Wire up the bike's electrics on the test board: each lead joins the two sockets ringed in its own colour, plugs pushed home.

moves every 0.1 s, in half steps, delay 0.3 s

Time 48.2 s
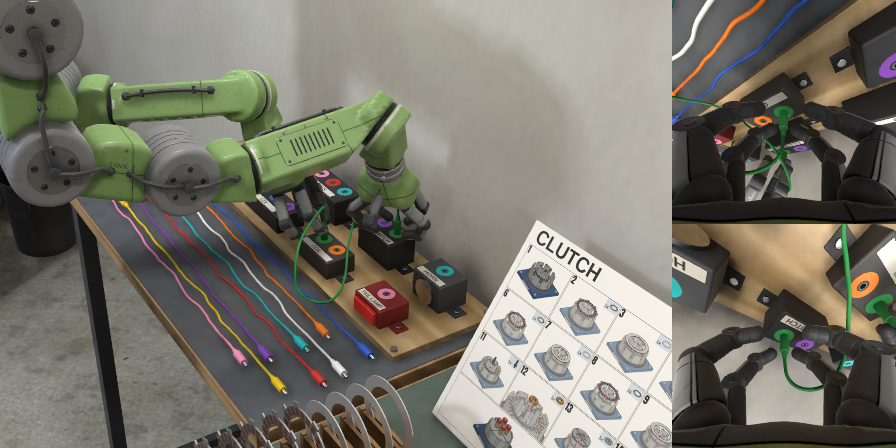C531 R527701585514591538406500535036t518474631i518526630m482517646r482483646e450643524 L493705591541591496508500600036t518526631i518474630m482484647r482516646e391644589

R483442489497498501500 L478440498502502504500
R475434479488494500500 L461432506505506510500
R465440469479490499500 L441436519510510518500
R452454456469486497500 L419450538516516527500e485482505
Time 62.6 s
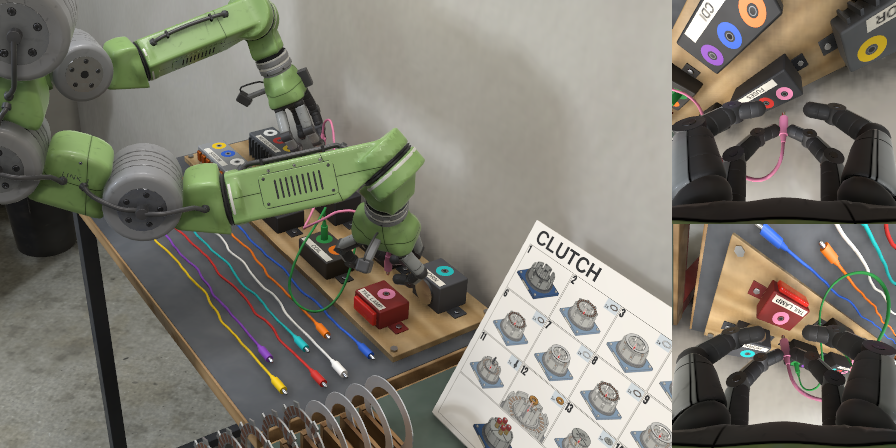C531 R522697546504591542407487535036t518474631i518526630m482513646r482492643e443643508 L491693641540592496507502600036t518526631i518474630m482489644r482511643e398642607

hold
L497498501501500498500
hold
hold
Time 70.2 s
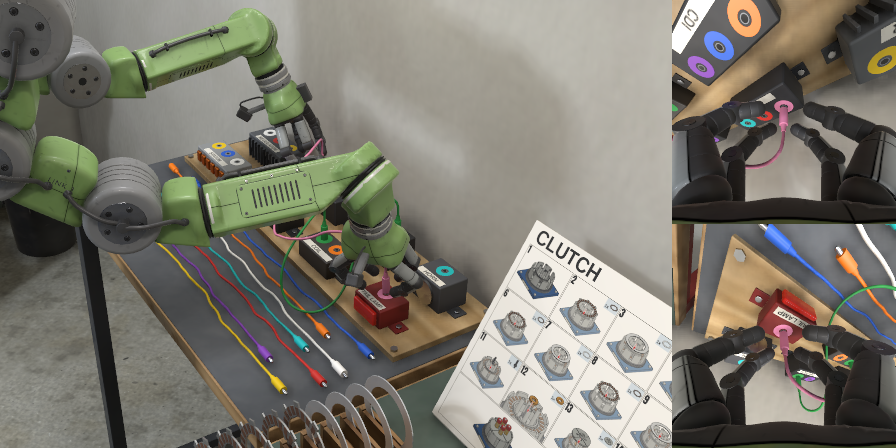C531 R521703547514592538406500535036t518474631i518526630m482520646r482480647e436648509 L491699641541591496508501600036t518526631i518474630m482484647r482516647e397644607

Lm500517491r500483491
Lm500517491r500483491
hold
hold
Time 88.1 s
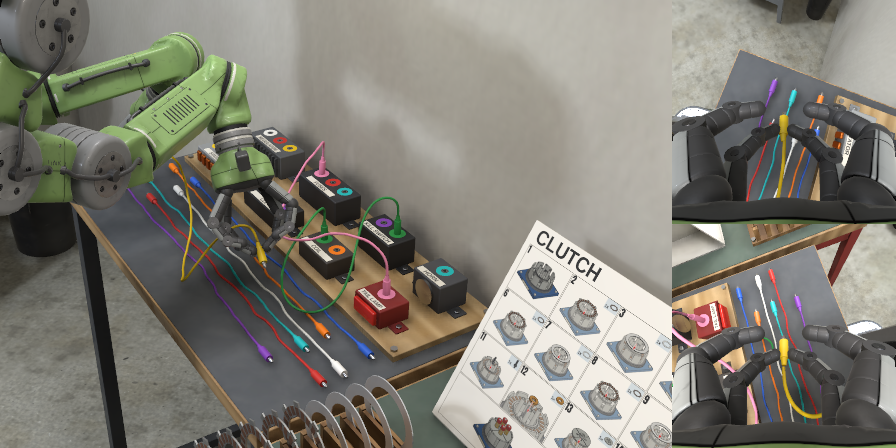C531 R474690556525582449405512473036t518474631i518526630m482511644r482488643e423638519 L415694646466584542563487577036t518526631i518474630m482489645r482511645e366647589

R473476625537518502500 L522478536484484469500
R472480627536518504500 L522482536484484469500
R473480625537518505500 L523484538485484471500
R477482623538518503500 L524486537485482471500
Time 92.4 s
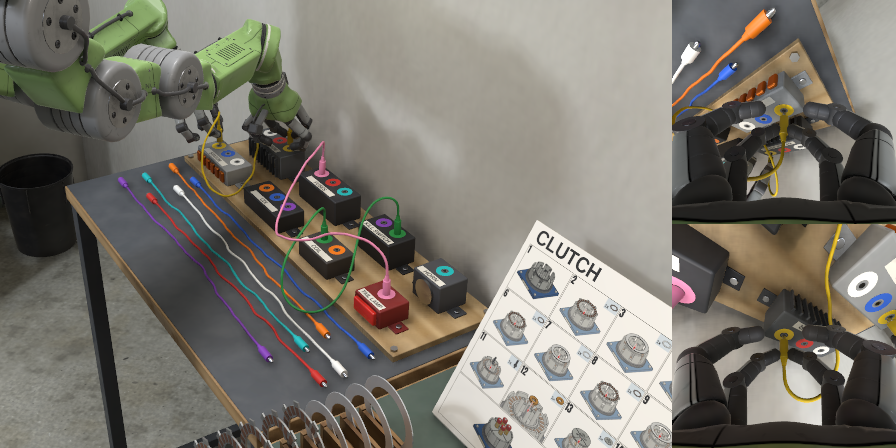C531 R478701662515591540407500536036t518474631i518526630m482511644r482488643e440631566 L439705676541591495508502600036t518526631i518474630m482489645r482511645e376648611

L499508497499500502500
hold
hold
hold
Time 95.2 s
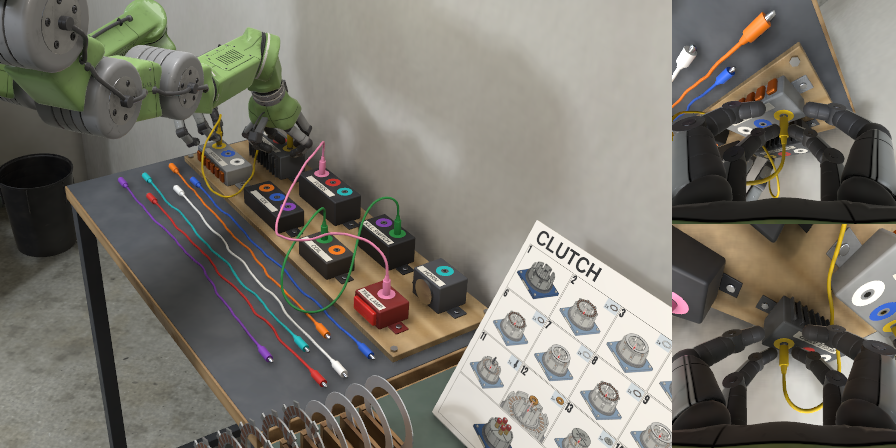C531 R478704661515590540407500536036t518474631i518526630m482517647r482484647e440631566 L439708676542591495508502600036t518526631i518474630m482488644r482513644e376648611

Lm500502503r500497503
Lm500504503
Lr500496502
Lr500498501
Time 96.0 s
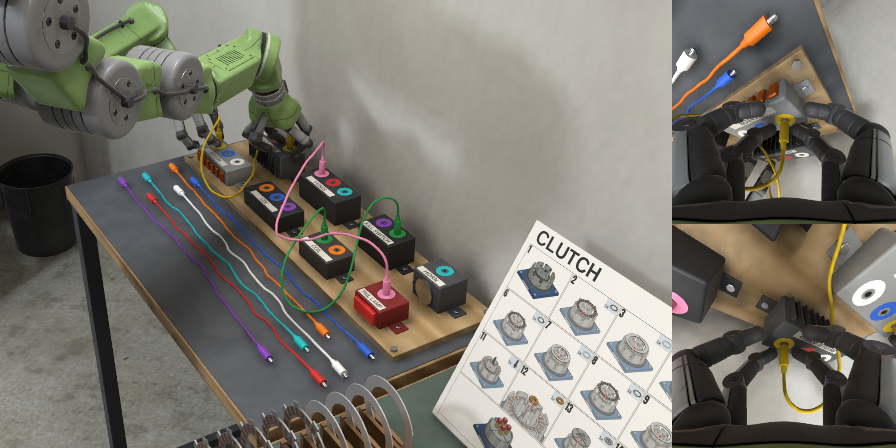C531 R478704662515590540407500536036t518474631i518526630m482517647r482484647e440631566 L439708676541591495508502600036t518526631i518474630m482484646r482517646e376649611

R500476496498498499500 L499476497502500501500
R501472498497498501500 L501474498504500500500
R501474498497500501500 L501474498
R499482497 L501484498502500501500
L499494497
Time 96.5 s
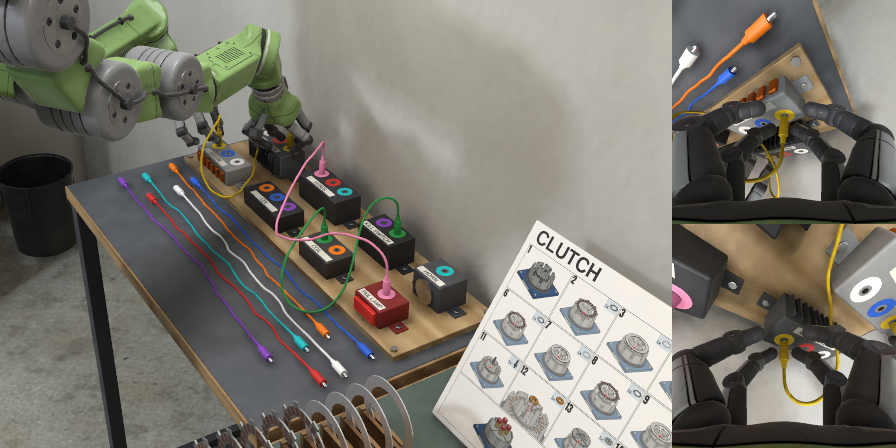C531 R478702661515591540406500535036t518474631i518526630m482517647r482484647e440631566 L439706676541591495508502600036t518526631i518474630m482484646r482516646e376648611

hold
hold
Lm500510499r500490499
Lm500517494r500483493
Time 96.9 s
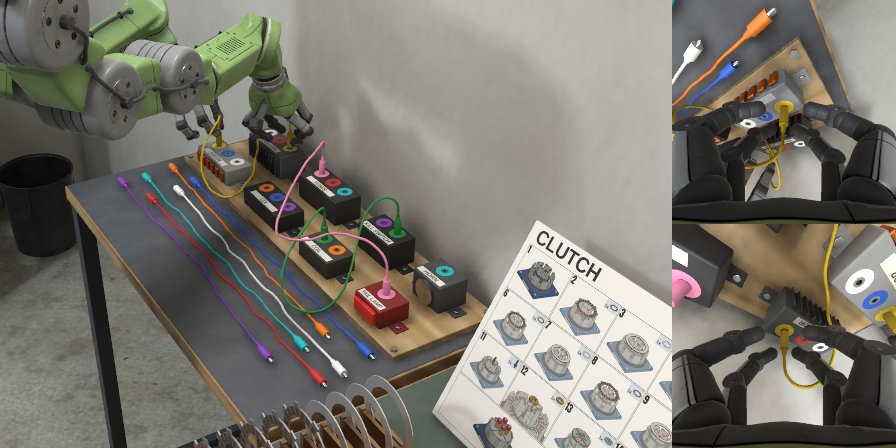C531 R478699662515591538406500535036t518474631i518526630m482517647r482484647e440629566 L439703676540591497508500600036t518526631i518474630m482484646r482516646e375647610

Lm500517493r500483493
Lm500515492r500486492
Lm500517491r500483491
Lm500517491
hold
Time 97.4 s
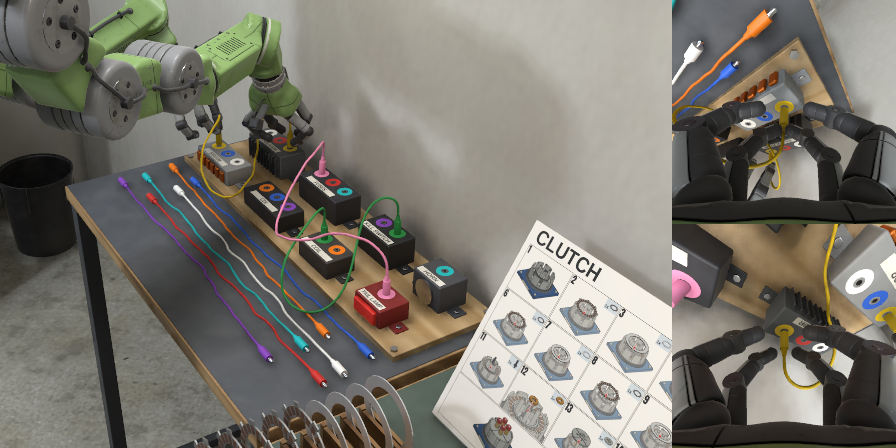C531 R478699662515591538406500535036t518474631i518526630m482517647r482484647e440629566 L439703676540591497508500600036t518526631i518474630m482491645r482509645e375647610

hold
hold
Rm500482493r500518493
hold
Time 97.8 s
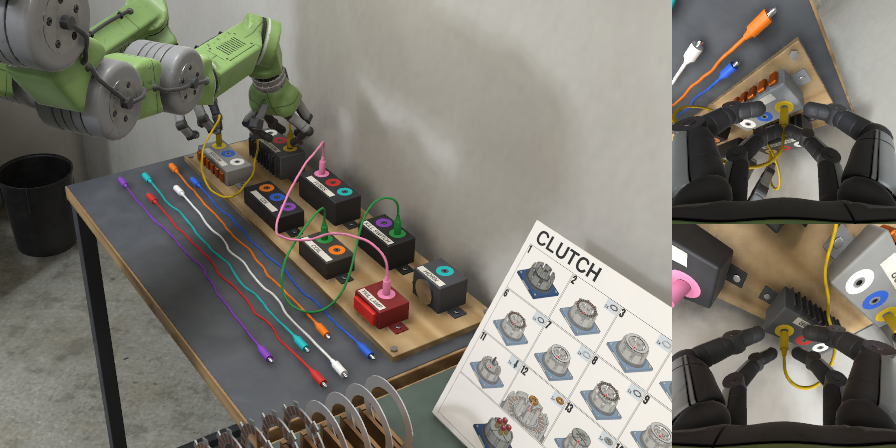C531 R478699662515591538406500535036t518474631i518526630m482517647r482484647e440629566 L439703676540591497508500600036t518526631i518474630m482492644r482509644e375647610

Rm500484493r500516493
Rm500483492r500517491
Rm500483491
hold
hold
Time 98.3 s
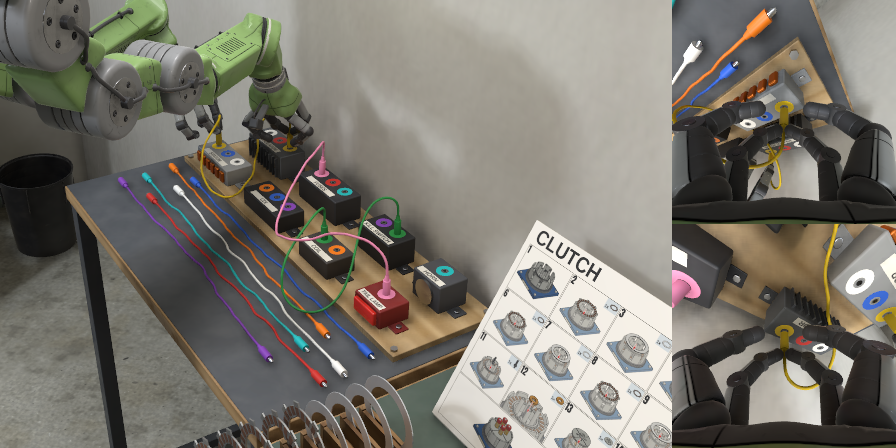C531 R478699662515591538406500535036t518474631i518526630m482509644r482492644e440629566 L439703676540591497508500600036t518526631i518474630m482492644r482509644e375647610

hold
hold
R499506497 L499506497
R499516497 L498514499
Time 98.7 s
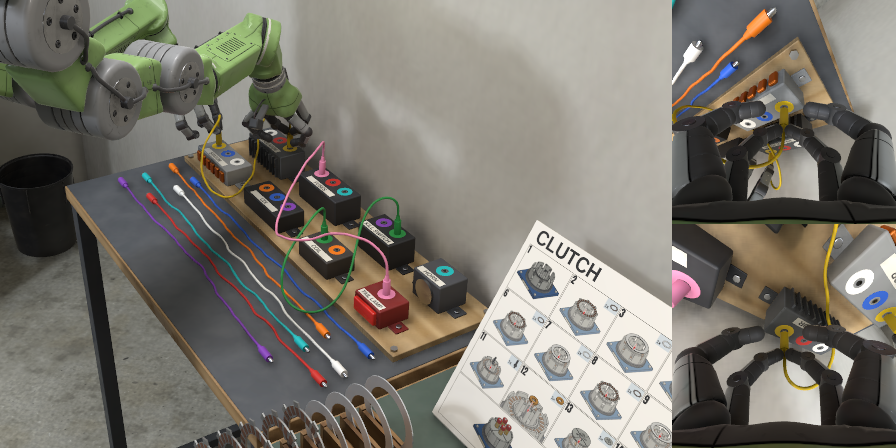C531 R478699662515591538406500535036t518474631i518526630m482508644r482492644e440629566 L439703676540591497508500600036t518526631i518474630m482492644r482509644e375647610

R499520494 L498520496
R498524492 L496524495
R500528493 L496528495
R500528496 L498528496
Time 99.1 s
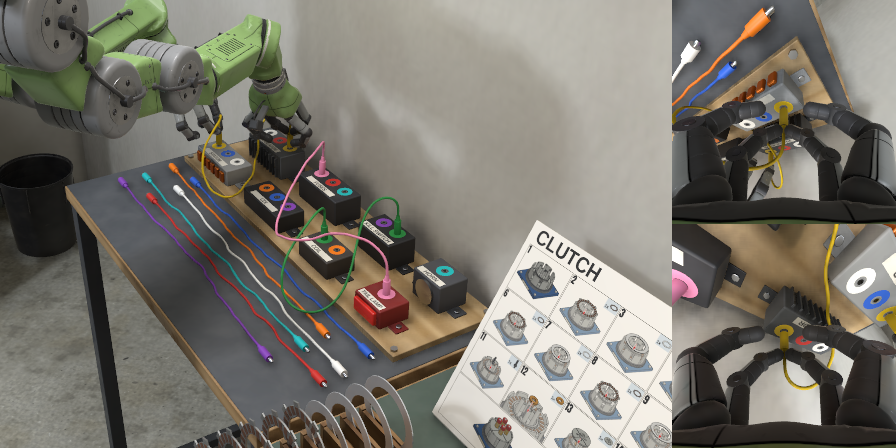C531 R478699662515591539406500535036t518474631i518526630m482508644r482492644e441629567 L439703676541591498508499600036t518526631i518474630m482492644r482508644e376647611

R499532494 L497528493
R499534494 L497534493
L500534493
R500534496
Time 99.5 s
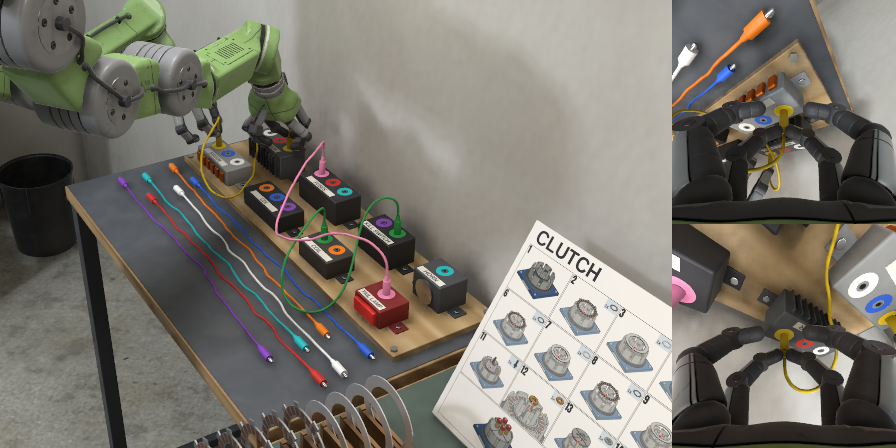C531 R478701662515590540406500535036t518474631i518526630m482509643r482491643e441630567 L439705676542591498508498600036t518526631i518474630m482492643r482509644e375648611

hold
hold
hold
R501532498
R502532501
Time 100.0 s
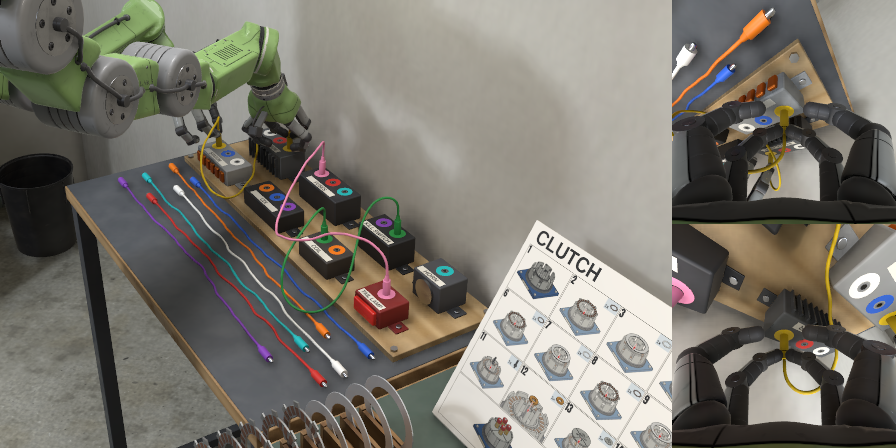C531 R478701662516590541406500535036t518474631i518526630m482509643r482491643e441630567 L439705676543590499507498600036t518526631i518474630m482492643r482510643e375649610

R503534502
R503536502
R503536502
R503538502
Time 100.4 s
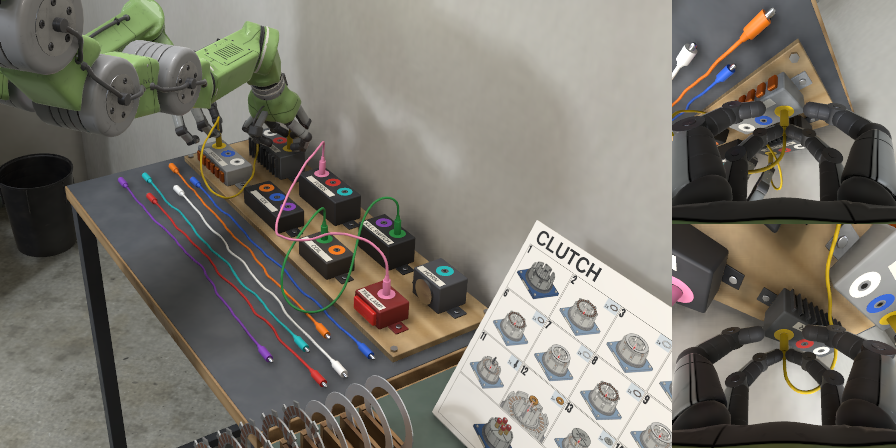C531 R478701662516590541406500535036t518474631i518526630m482509642r482491643e441630567 L439705676543590499507498600036t518526631i518474630m482492643r482510643e375649610

hold
hold
L500532496
hold
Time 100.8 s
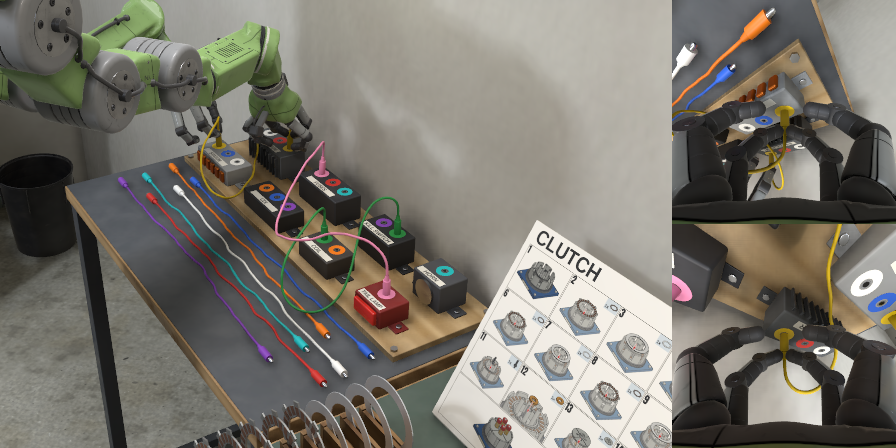C531 R478701662516590541406500535036t518474631i518526630m482509642r482491642e441629568 L439705676543590499507498600036t518526631i518474630m482493643r482510643e375649611

hold
R503528499 L500524496
R501518498 L501516498
R501508498 L501508498
R501502498 L501502498
R501500498 L501500498
hold
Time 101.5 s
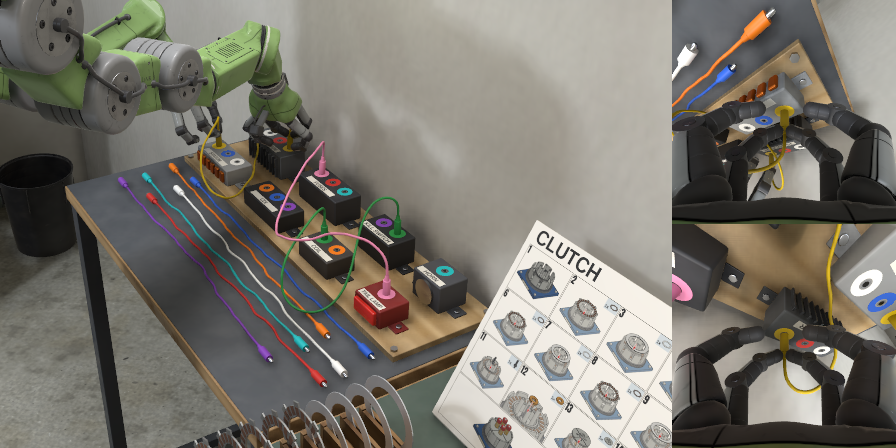C531 R478701662515590540406500535036t518474631i518526630m482509642r482491642e441629568 L439705676542591498508498600036t518526631i518474630m482492643r482510643e375648611

hold
Lm500498499r500502499
Lm500492498r500508498
Lr500508498
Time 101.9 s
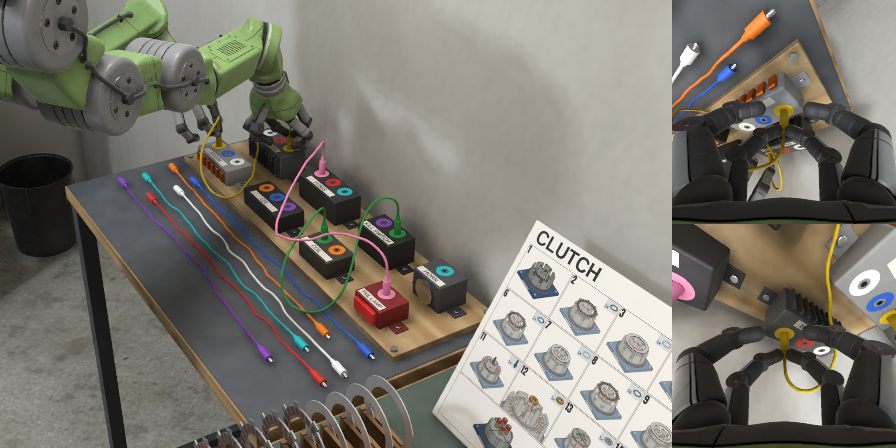C531 R478701662515591539406500535036t518474631i518526630m482509643r482492643e441629568 L439705676541591497508500600036t518526631i518474630m482492644r482509644e376648611

Lm500491498r500508498
Lm500495502r500505502
Lm500499503r500501503
Lm500503503r500497503
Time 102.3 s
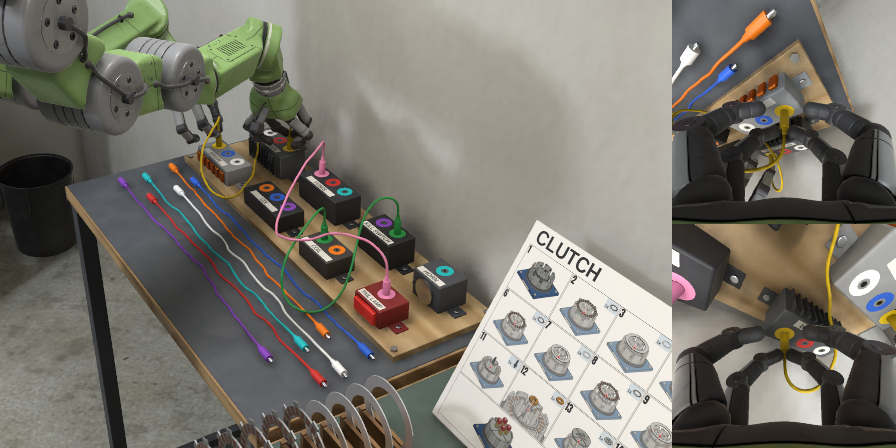C531 R478701662515591539406500535036t518474631i518526630m482509643r482492643e441629568 L439705676541591497508500600036t518526631i518474630m482487642r482514642e376648611

Lm500502503r500498503
hold
hold
Lm500500501
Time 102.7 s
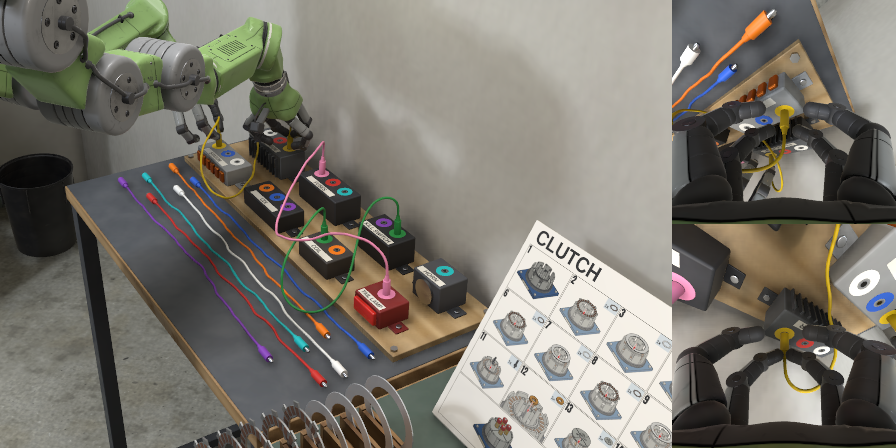C531 R478701662515591539406500535036t518474631i518526630m482509643r482492643e441629568 L439705676540591497508500600036t518526631i518474630m482483644r482518644e376648611

hold
L500502500
hold
hold
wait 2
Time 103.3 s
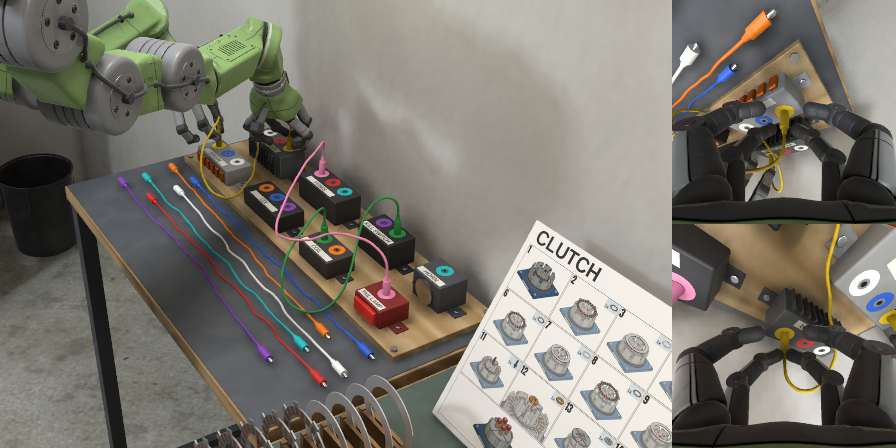C531 R478701662515591539406500535036t518474631i518526630m482509643r482492643e441629568 L439705676540591497508500600036t518526631i518474630m482483647r482517646e376648611

Rm500501499r500498499
Rm500508498r500492498
hold
Rm500508498r500492498
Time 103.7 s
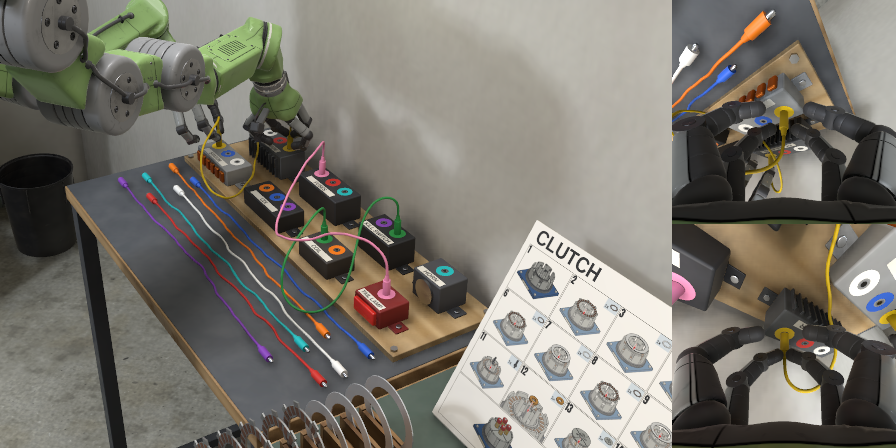C531 R478701662515591539406500535036t518474631i518526630m482509643r482492643e441629568 L439705676540591497508500600036t518526631i518474630m482484647r482517646e376648611

Rm500506502r500494502
Rm500500503r500499503
Rm500496503r500503503
Rm500496503r500503503
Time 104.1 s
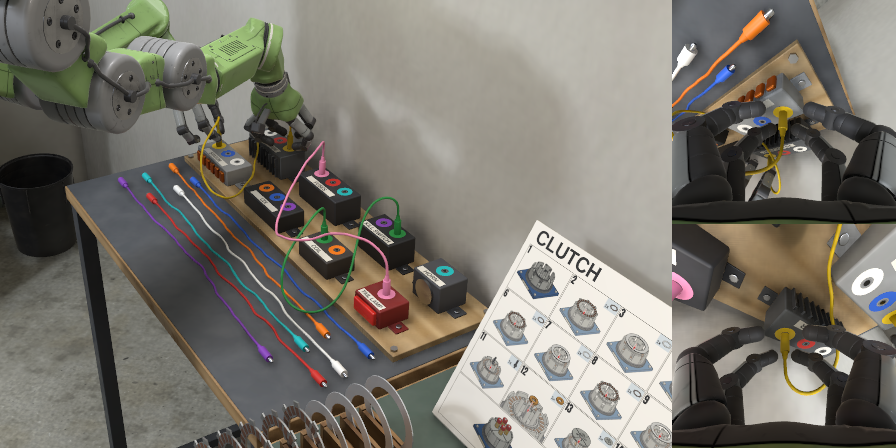C531 R479701663515591538406500535036t518474631i518526630m482517641r482484641e441628568 L439706677540591497508500600036t518526631i518474630m482484647r482517646e376648611

Rm500499503r500501503
hold
hold
R496486495 L498488496
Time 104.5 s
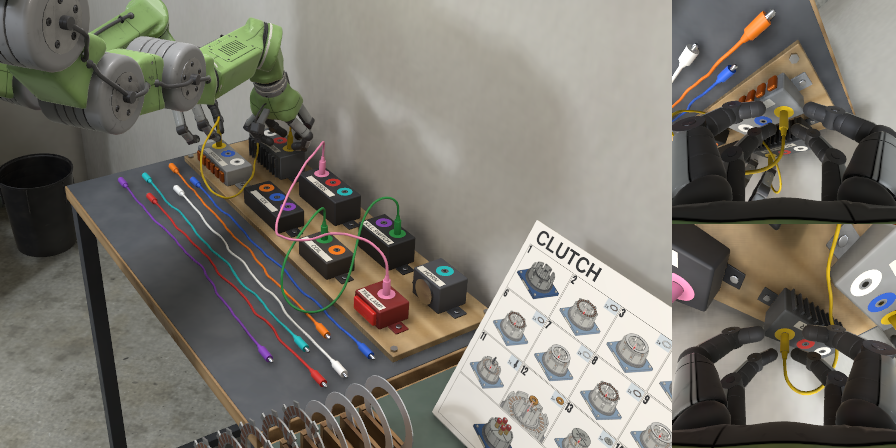C531 R478701662515591538406500535036t518474631i518526630m482515645r482484645e441629568 L439705676540591497508500600036t518526631i518474630m482484647r482517646e376648611

R493472493 L496476495
R491452487500498500500 L491460492
R488440478496498500500 L488448490
R489434458488496500500 L484444488504504505500
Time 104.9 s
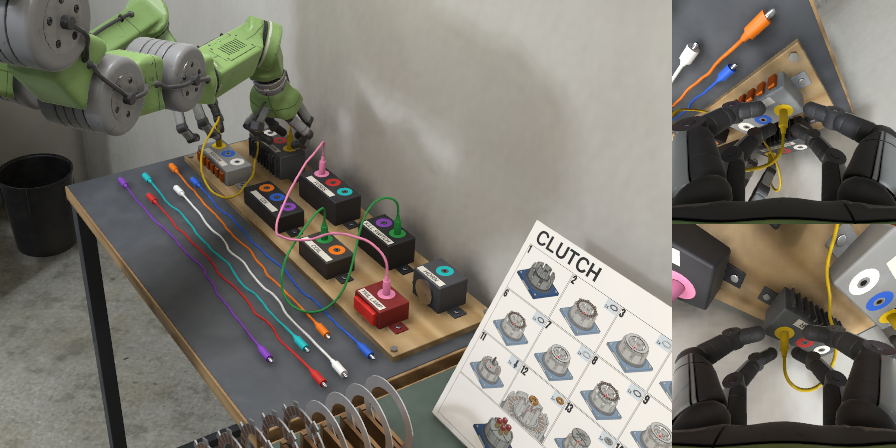C531 R478699662515591538406500535036t518474631i518526630m482516647r482484647e441629567 L439704676541591497508500600036t518526631i518474630m482484647r482517646e375648610

R491440433479492499500 L481446485507508511500
R496454405471486498500 L477448483512512519500
R500470384464482496500 L471456482515514529500
R502486373460482496500 L466468479517516532500
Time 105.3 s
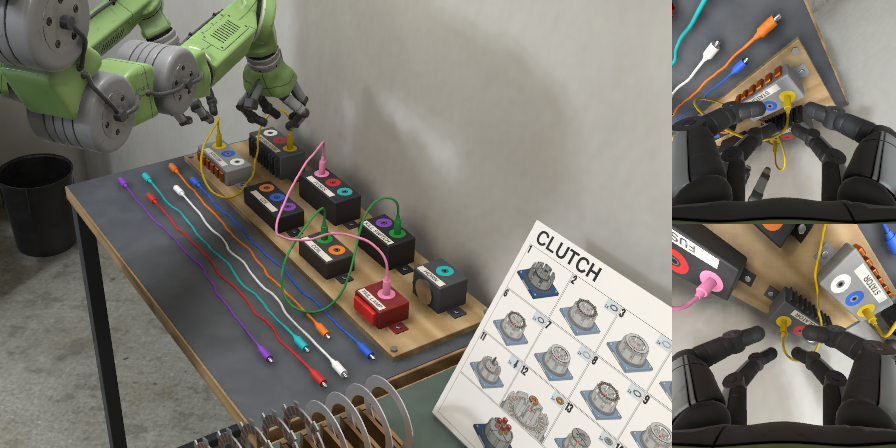C531 R476687656514593534405503532036t518474631i518526630m482516647r482484647e439628563 L436693675538592498510498600036t518526631i518474630m482484647r482517646e374645609

R504498370459482498500 L463482476519518533500
R505502368459482498500 L462496478519520533500
R504504367457480497500 L460508477519520533500
R503504369457480497500 L461516475521518534500
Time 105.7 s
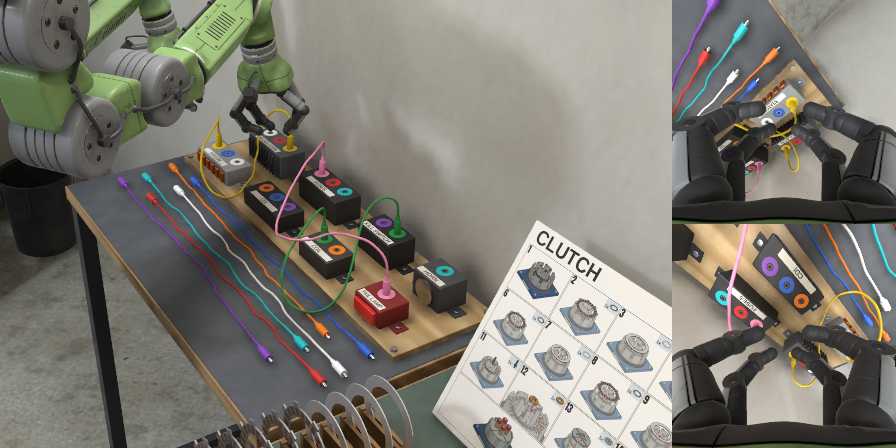C531 R476682630515598511402512518036t518474631i518526630m482516647r482484647e437628554 L429685671519598507522489597036t518526631i518474630m482484647r482517646e374642605

R503504369457482497500 L461520475521518534500
R504506367457482497500 L464522475519518533500
R504508367456482495500 L465526473519518533500
R502518371456482495500 L467528474522518533500
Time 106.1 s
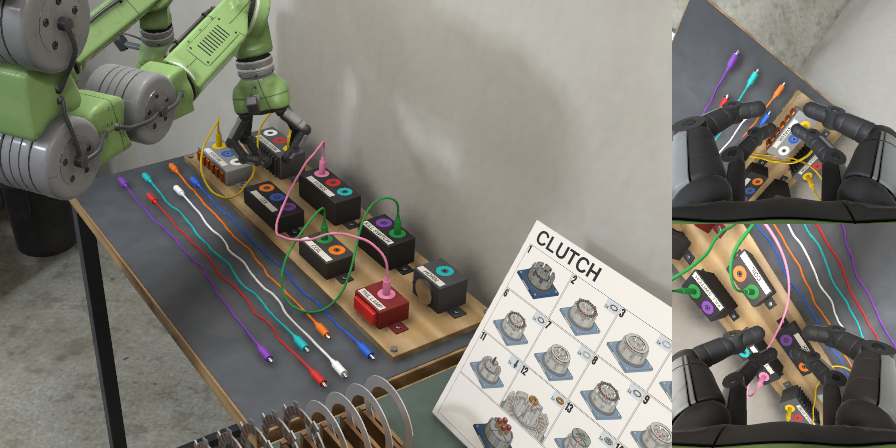C531 R477682602518597484402518499036t518474631i518526630m482516647r482484647e434629543 L419687667495598521539483590036t518526631i518474630m482484647r482517646e372644599

R500528372457482497500 L467528477522520533500
R499538374457482497500e473540445 L467528474519518533500e485510486
R497548375456480495500e486526470 L467530474521518534500e471518479
R496552376456480495500 L466530476522520533500
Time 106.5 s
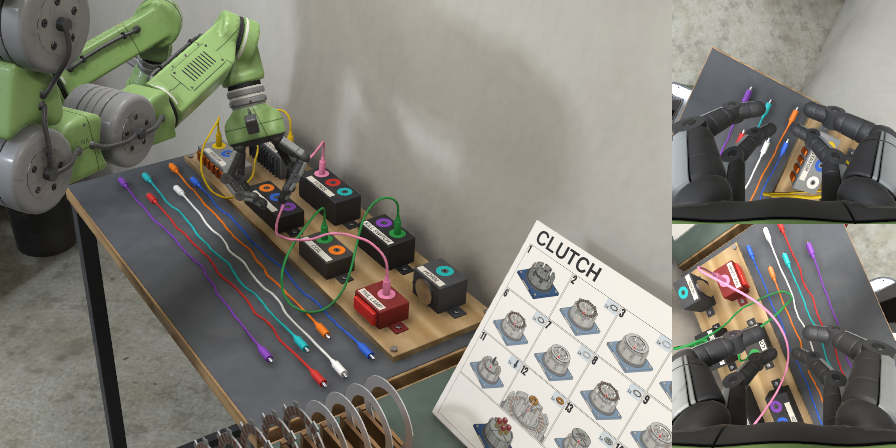C531 R478685573525587459404518480036t518474631i518526630m482516647r482484647e429631531 L411693662476589537556481581036t518526631i518474630m482484647r482517646e368648592

R494552378458480495500 L466530476520518532500
R494554387460482496500 L472534477520518532500
R495554404463484495500 L479538482520518532500
R496554436469486497500 L489542488518516531500
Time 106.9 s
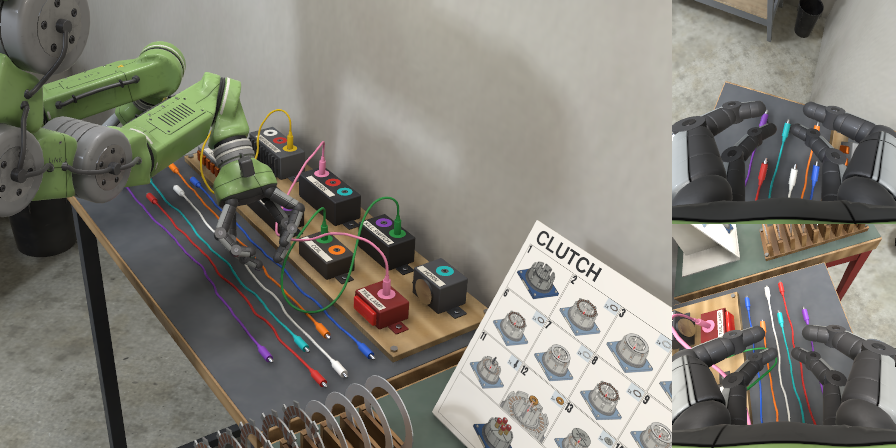C531 R478694546535570438409511461036t518474631i518526630m482516647r482484647e423637519 L404699657461574555571486569036t518526631i518474630m482484647r482517646e361652587

R497552467478488498500 L497542493516514527500
R499540487485492498500 L502534497512512519500
R498526499491496499500 L502522497508508514500
R497512501 L501510498
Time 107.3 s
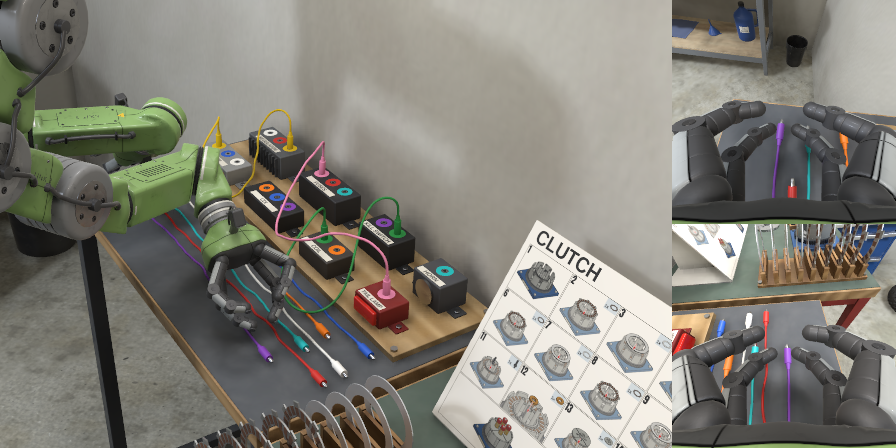C531 R477706528545552427414502449036t518474631i518526630m482516647r482484647e418645509 L400707654454555570581495558036t518526631i518474630m482484647r482517646e358655586

hold
hold
hold
hold
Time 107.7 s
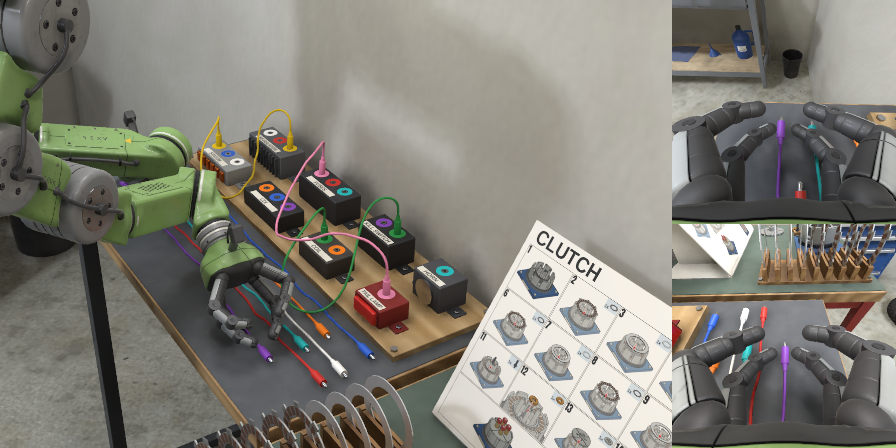C531 R477711527547547425416499446036t518474631i518526630m482516647r482484647e419648511 L401711654452547574584500554036t518526631i518474630m482484647r482517646e360657587

R500500500
hold
hold
hold
hold
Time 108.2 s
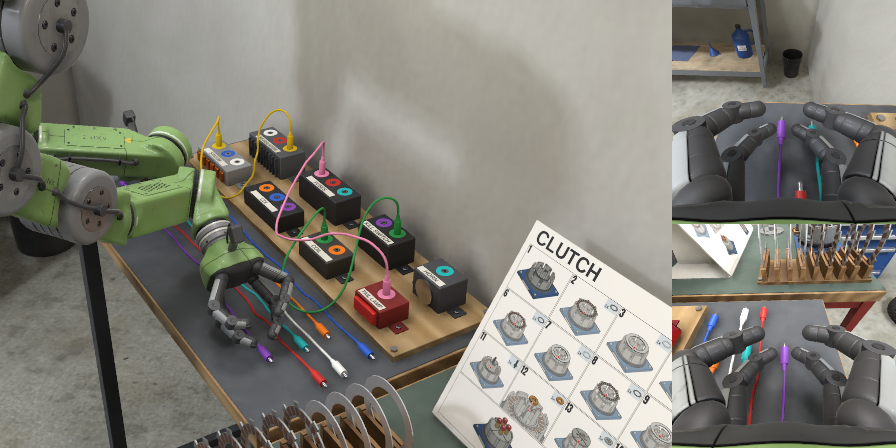C531 R477711527547547425416500446036t518474631i518526630m482516647r482484647e419648511 L400711654453547574584500554036t518526631i518474630m482484647r482517646e360657587

R498500499 L497500498
R497500501
hold
L498498499
hold
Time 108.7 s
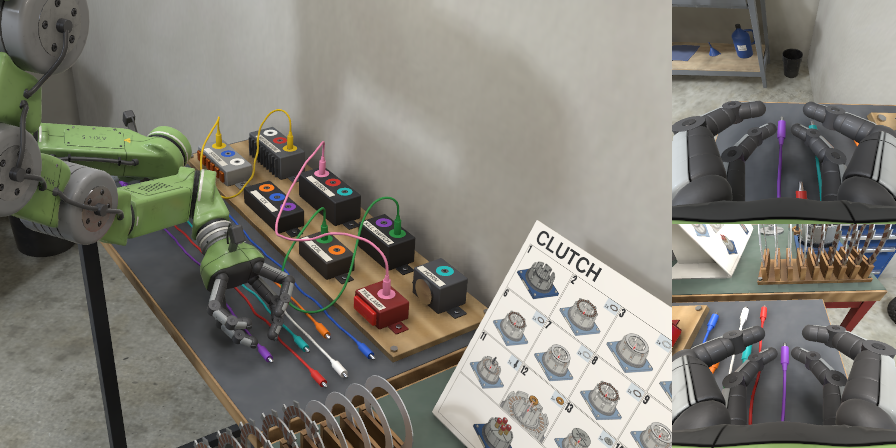C531 R477711527547547425416500446036t518474631i518526630m482516647r482484647e419648511 L400711654453547574584500554036t518526631i518474630m482484647r482517646e360657587

hold
R496512502498504499500 L498510496502500501500
R494522506498508499500 L497518493502498501500
R495518504498508499500 L497516493503498502500
R493510500497506498500 L495510492503496502500
R484506495495506497500 L487506487505494503500
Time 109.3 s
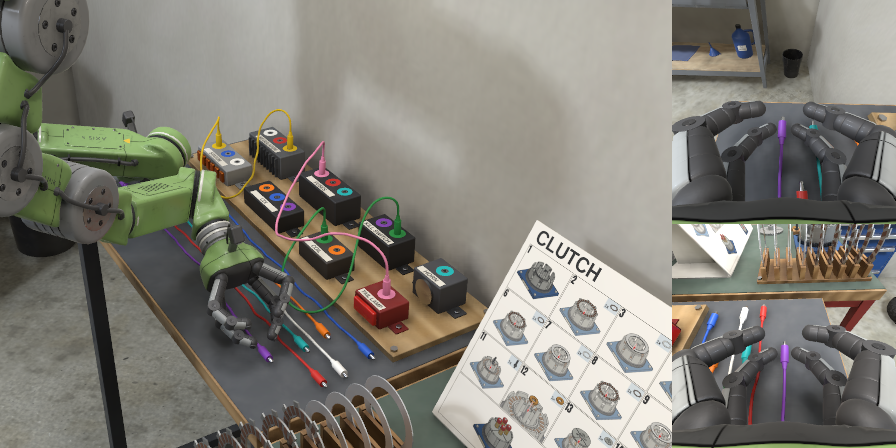C531 R477712528546547425415500447036t518474631i518526630m482516647r482484647e419648512 L400712654452547574584500554036t518526631i518474630m482484647r482517646e360658587

R479502489493506496500 L481502485507492504500
R488504490495506497500 L485504493505494503500
R501506491497506498500 L493508503503496502500r500499501
R505506496 L498508506502496501500r500498501
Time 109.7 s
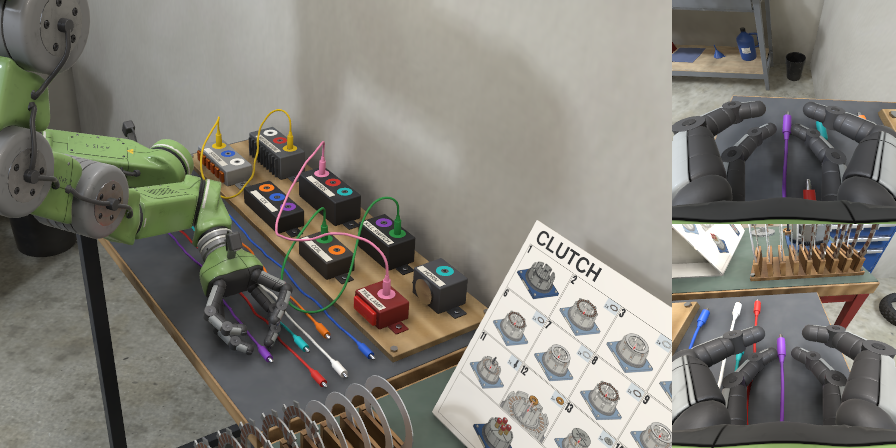C531 R475715528543543421412500452036t518474631i518526630m482516647r482484647e421649516 L399714652449544574583500556036t518526631i518474630m482484647r482517646e361658587

R504506500 L502506504
R502504501 L502502501r500499500
R498502499 Lr500501499
Rm500499500r500498501 Lr500502499
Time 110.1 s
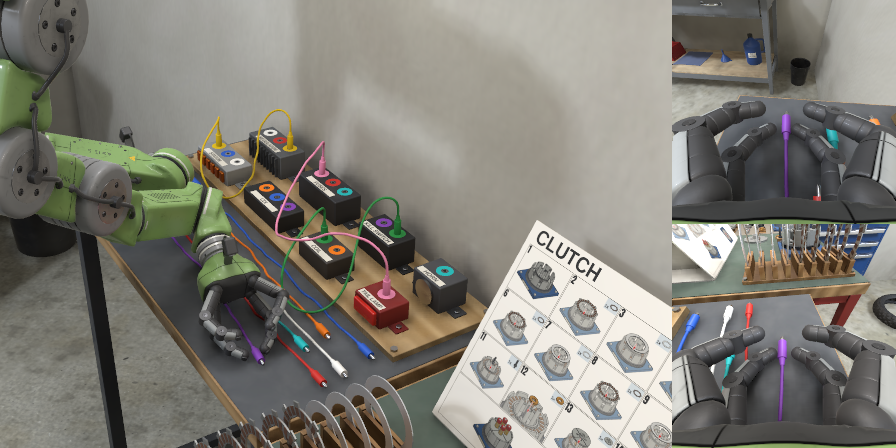C531 R474716526541540418410500455036t518474631i518526630m482516647r482484647e422650518 L397716652446540574580500559036t518526631i518474630m482484647r482517647e363659588

Rm500499500 Lr500503499
Rr500498501 Lr500503499
Rm500499500 Lm500499500r500501500
Rr500497501 Lr500499501
